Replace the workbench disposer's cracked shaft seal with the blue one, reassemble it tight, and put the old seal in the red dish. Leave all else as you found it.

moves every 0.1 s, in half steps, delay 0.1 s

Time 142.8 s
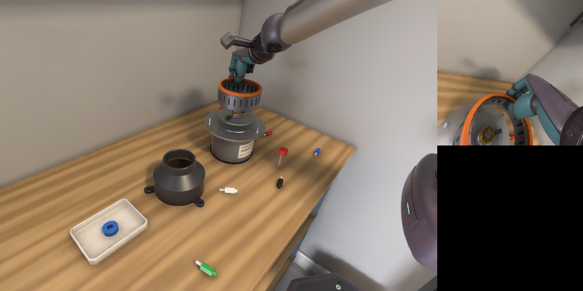C536 R519566426490597522476476594000t515541623i523553625m503551624r490543556l481538558e573477325

R600484505500534500500
R609492507501538502500
R613504506501538502500
R611518506501538502500
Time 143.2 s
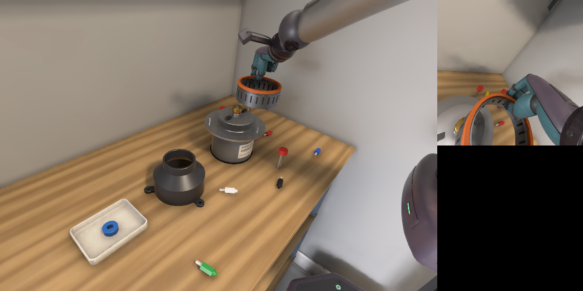C536 R536564427494597524497476597000t515541623i523553625m503551624r490543556l481538558e575476319

R609530507500536500500
R605542506500536500500
R601550507500534500500
R597556508500534500500
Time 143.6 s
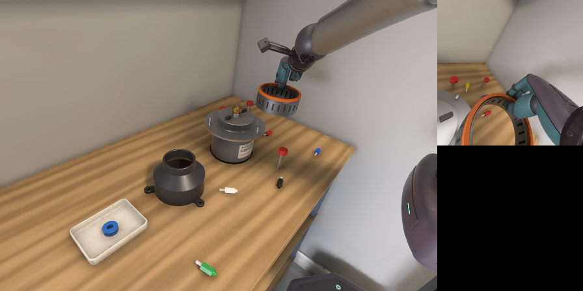C536 R555570428499597526519475595000t515541623i523553625m503551624r490543556l481538558e571479315

R593562507498532501500
R582572506498528501500
R567584505500522500500
R555594504500518500500
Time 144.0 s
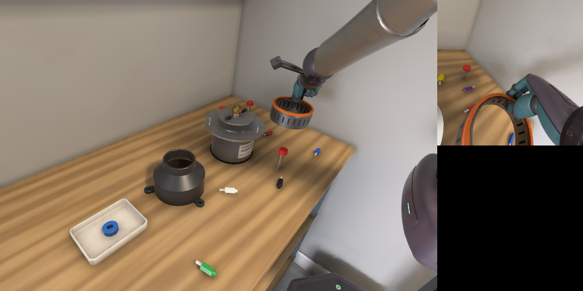C536 R571582429503597526536475590000t515541623i523553625m503551624r490543556l481538558e562488317

R547600504501516502500
R538600503499512502500
R529596501499508502500
R517580502498504501500
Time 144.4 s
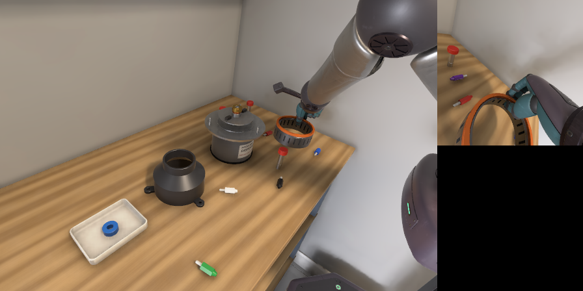C536 R579601430506596526544475586000t515541623i523553625m503551624r490543556l481538558e551503323

R509560502
R502534499
R502514499
hold
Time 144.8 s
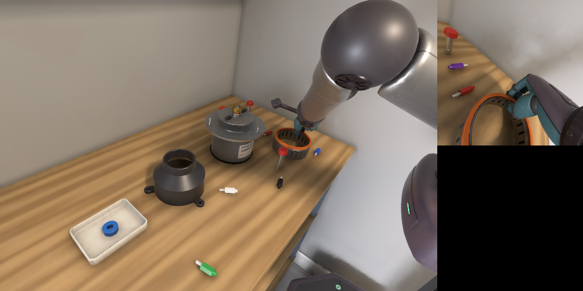C536 R580611430506597526545475585000t515541623i523553625m503551624r490543556l481538558e546514326

hold
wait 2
R502498499501500502500t503526488i497485494m502489494l500499501
Rt501509497i499495498m501496498
Rt500499500i500501500m499501500l500501500
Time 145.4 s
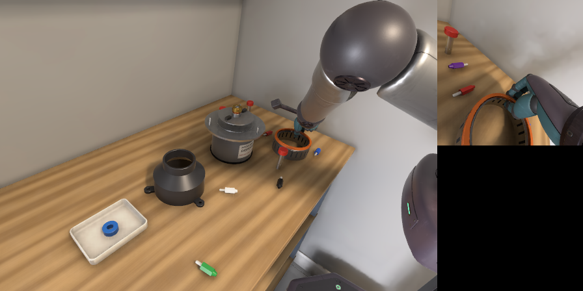C536 R580611430506596526545475585000t516541623i523553625m504552624r490543556l480537558e545515326

Rt499497500i500503500m497502500l500501499
Rt499496500i500505500m499504500
Rt499485500i501516499m499516500r500498503l500501501
Rt500484500i500514499m501515500r500499503
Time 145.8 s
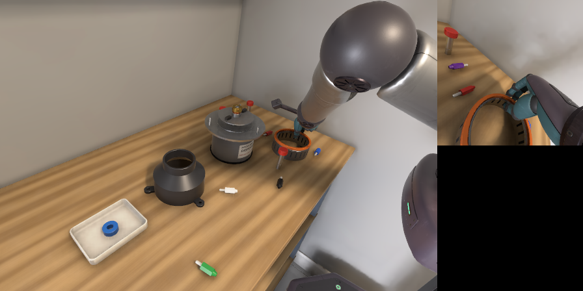C536 R580611430505596526545475585003t515537624i523556626m504554625r490543556l480538557e545515326

Rt500490501i500510500m502511501r500498506
Ri500502500r500499503l500501501
hold
Rt500501500m501500500r500500502
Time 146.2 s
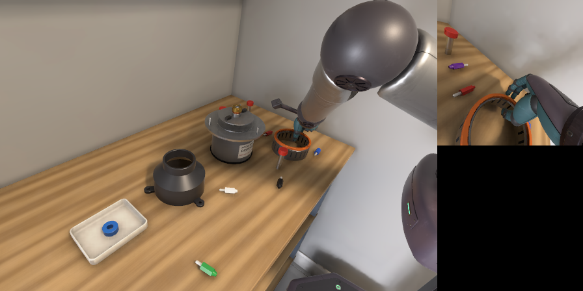C536 R580611430505597526545475585031t515524624i523570625m505569625r490541561l479539559e546515326

hold
R502496501r500500502
R502484501r500500502
R502468499r500500502
R504454499
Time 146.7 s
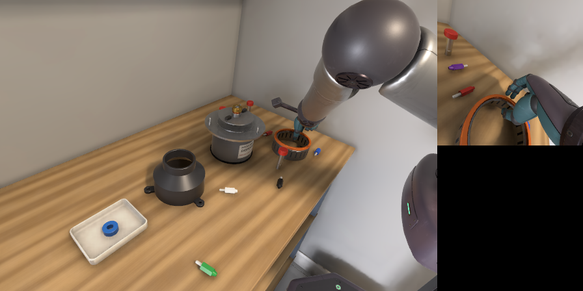C536 R580610430505597526545475585029t515525624i524569625m506569625r490541564l479539559e546514326

R502450499r500499501
R502464499r500499501
hold
Rr500500501
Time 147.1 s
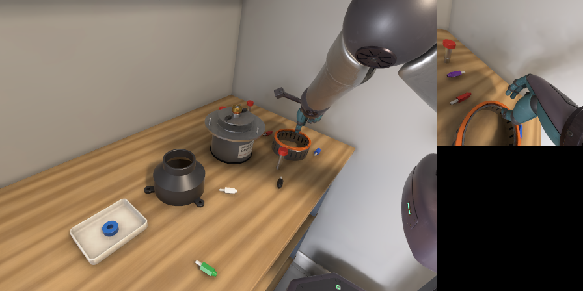C536 R580602430505597526545475585029t515525624i524569625m506569625r490540565l479539559e549507324

hold
hold
Rt500488500i500512500m500512500
Rt500476500i500524500m500524500
Rt500466499i500533500m500534500
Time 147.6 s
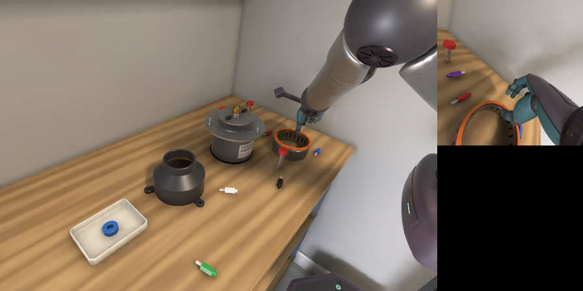C536 R580602430505597526545475585040t515519625i524574625m506574626r490540566l479539559e549506324

Rt500473498i500526499m500527500
hold
Ri500504499
hold
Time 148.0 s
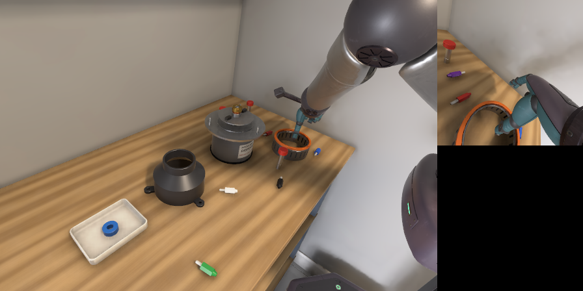C536 R580602430505597526545475585096t515489623i524605625m506606626r490540566l479539559e549506324

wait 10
R491480498498506501500t500515502i500491501m500491500e512476497
R478462493498514501500t500517502i500488501m500488500e522458490
R453442485494526502500t500515501i500487501e533444483
R433436480493536504500t500510500i500489500m500489500e533448483
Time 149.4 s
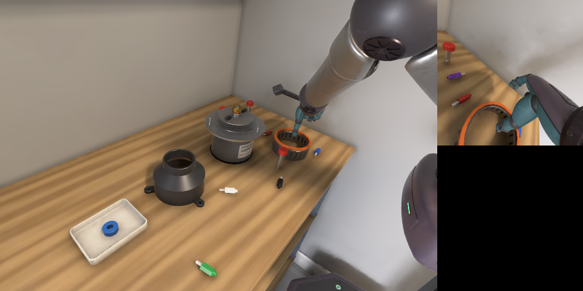C536 R578600430506597525548476584084t515499625i524597626m506599626r490540566l479539559e551503324

R415432476491544504500t500511500i500489500m500489500e526460489
R409430474491548504500t500513500i500490500m500489500
R406430471489550507500t500512500i500490500m500488500
R403430469490550509500t500503500i500490500m500488500
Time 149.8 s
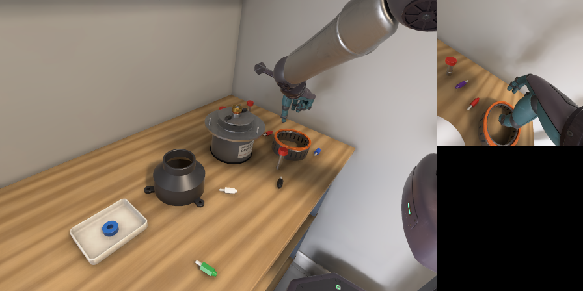C536 R564588425509598518568480570057t515513625i524584626m506586626r490540566l479539559e556495321

R403436469490552509500t500502500i500495500m500494500
R402442472490552509500t500499499m500499499
R397452471490556511500t500511498i500495499m500496498r500500499l500500499
R395462469491558513500t500502500i500498500m500497500r499500500l500500501
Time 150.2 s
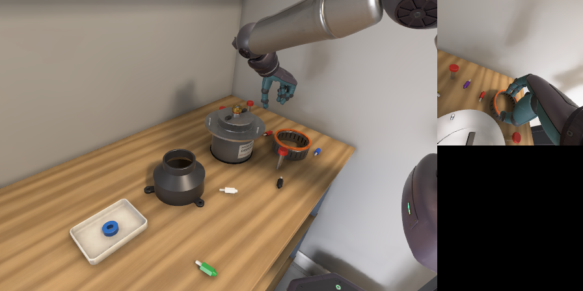C536 R547576419509599510588487546043t515518625i524576626m506576626r490540566l479539559e555496325

R394474467493558512500t501513498i499492499m500492499r500500499l500500499
R399486468493556512500t500497501i500501500m500500501r500500501l500500501
R421510475494544510500
R448528484496530509500
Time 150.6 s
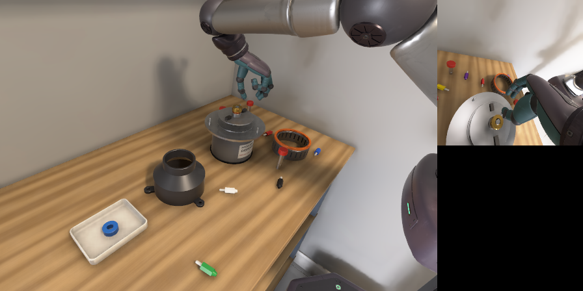C536 R527570413504600504599495513028t516527623i523570625m506570625r490540566l479539559e551504336

R476530494
hold
hold
hold
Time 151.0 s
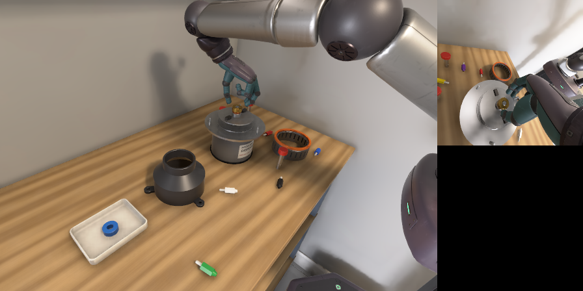C536 R520574411501600502600499500037t515521625i524573625m506573625r490540566l479539560e549510341

hold
hold
R504510501
R504522501
R504532501
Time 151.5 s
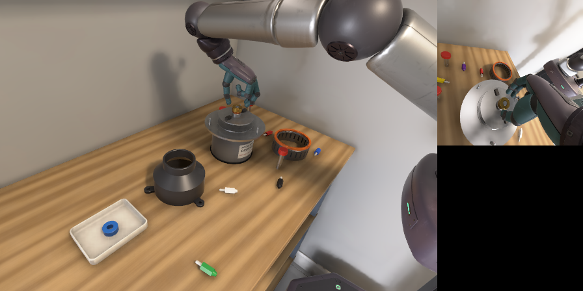C536 R520575411501600502600499500038t515521625i524573625m506573625r490540566l479539560e549510341

R502530501
R504518501
R504508501
hold
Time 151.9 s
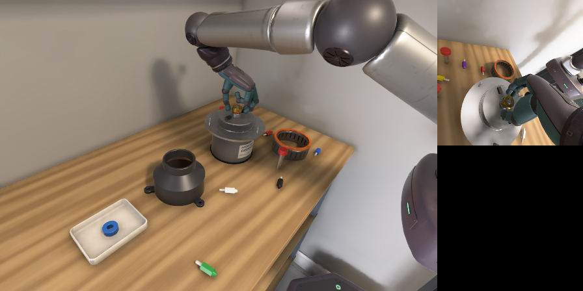C536 R520580411501600502600499500038t515521625i524573625m506573625r490540566l479539560e548512341

hold
Rt500507500i500494500m500494500
R502498501500498500500t500513500i500488500m500488500
Ri500488500m500488500
R502498499500496500500t500503499i500500499m500500499r500500499l500500499
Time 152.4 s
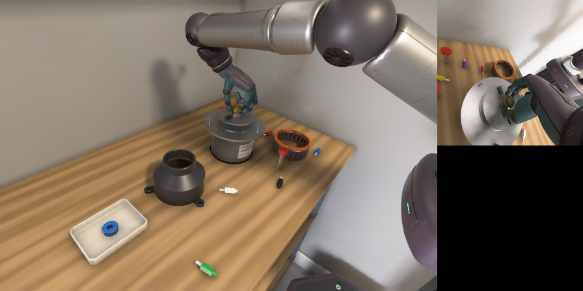C536 R520580411501600502600499500024t515527625i524566626m506566626r490540566l479539560e548512341

R504498499500496500500t501515495i499498498m500496497r500500498l500500498
R504500499500494500500t503529488i498491496m499490494r500500497l501500497
R504498501500488500500t504536483i498484494m499484492r500500497
R506498500500480500500t503534484r500500497l501501497
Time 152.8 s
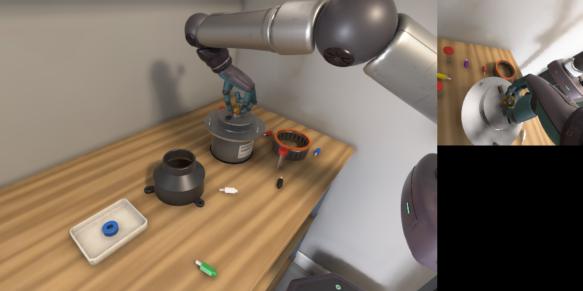C536 R520580411501600502600499503021t516529624i523566624m506566624r490540564l479539558e548512341

R506496500500468500500t502535484i498482494m500482493r500500497
R506496498499458498500r500500497l500500498
R506496500499454498500t499535484m500484493r500500497l500500498
R504496501499452498500m500485493l500500498
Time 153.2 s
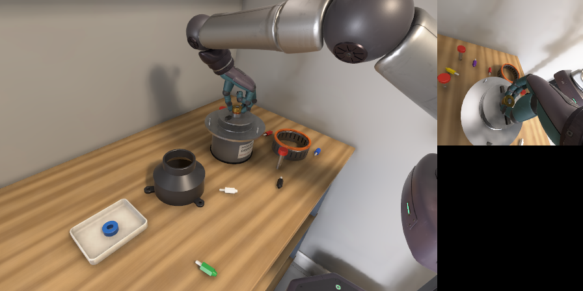C536 R520580411501600501597499523019t521530624i524565624m506563624r490540561l479540555e548509336

R504496501500450500500t494536483r500501497l500501498
R503496503500450500500
R504496501500450500500t491535484l500501498
R504496501499452498500t490535483i497484494r499501498
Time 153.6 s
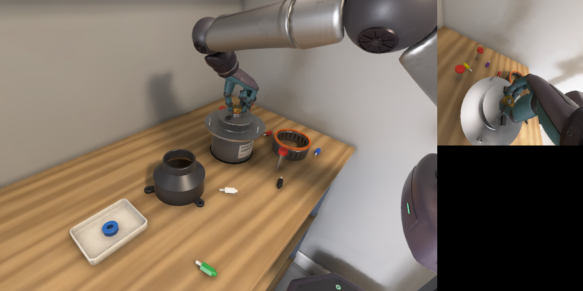C536 R520580411501600501586499551018t524530624i524564624m505563624r490541558l479541553e551504329

R503496503500452500500
R503498505500458500500
R503498503502470499500t493535484m501487494r500502499l500501499
hold
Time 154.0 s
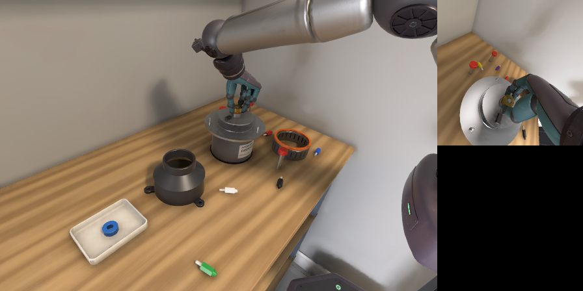C536 R520580411501600501569499572018t520530624i524565625m505562624r490542556l478541551e554498324

Rt492535484
hold
hold
R505498503500484500500t498532486i497485495m500485494
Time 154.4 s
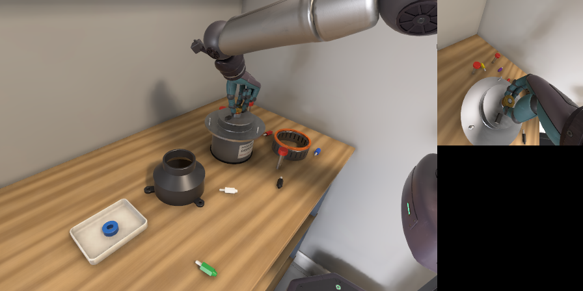C536 R520580411501600502566498575019t511531624i525564624m506565625r490543556l478542551e555497322

R507498502500464500500t503528488i497488496m500486494
R508498500498440501500t506526490i497490497m500487495
R508498500498422499500t507524491i497491497
R509498502498402499500t507524492i497492497
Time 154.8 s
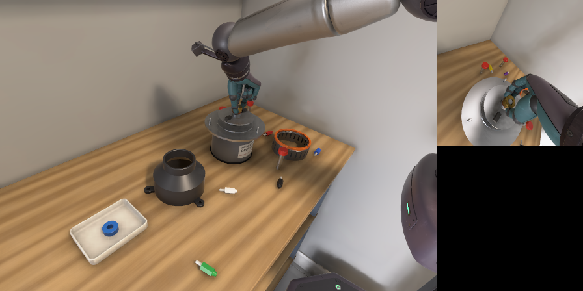C536 R519580411501600501546498589019t508530623i525563624m506565625r490543556l478542551e557493321

R507498502499388498500t506523492m500488495
R507498502499386498500t506523492
R507500502499390498500m500490496
R505500503498402501500
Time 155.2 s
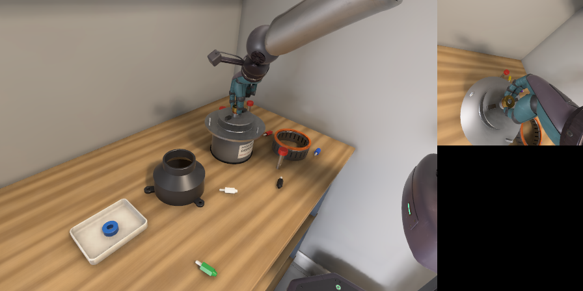C536 R520580411502600501481499598020t512530624i525564624m506564624r490543556l478542551e570480324

R505500503498416501500t503523492e588454607
R502500501498428501500t502522492
R502500501500434500500m500491497e581482605
R502500501498436501500t502522493e584492610
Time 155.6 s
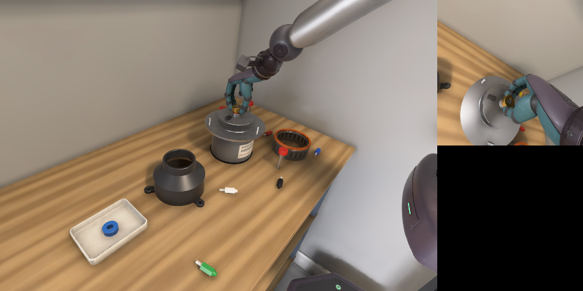C536 R520580411502600501435500576020t513530624i525564624m506564624r490543556l478542551e585470343

R502500501498436501500
R502500501498434501500e585514612
R502498501498434501500e577524604
R502500501496422501500e576540610
